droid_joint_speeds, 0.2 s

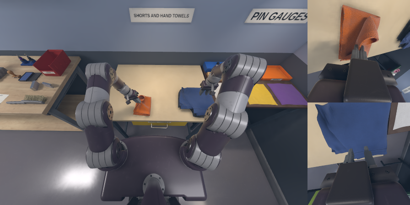R joints 24 32 16 88 -1 38 -23, 481 -376 974, 8 -5 -100, 0 -100 5, 33. L joints 5 41 27 87 47 40 -49, 469 122 872, -2 -47 -88, -4 -88 47, 5. Torso joints 730. Base. Head 0 58. Camera 13 -1 1592, 53 0 -85, 0 -100 0

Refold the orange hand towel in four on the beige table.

[0.00, 0.00, 0.00, 0.00, 0.00, 0.00, 0.00, 0.65, 0.13, 0.17, 0.02, -0.15, 0.05, 0.10, -0.18, 1.00, 0.000, 0.000, 0.000, 0.00, 0.00, 0.00]
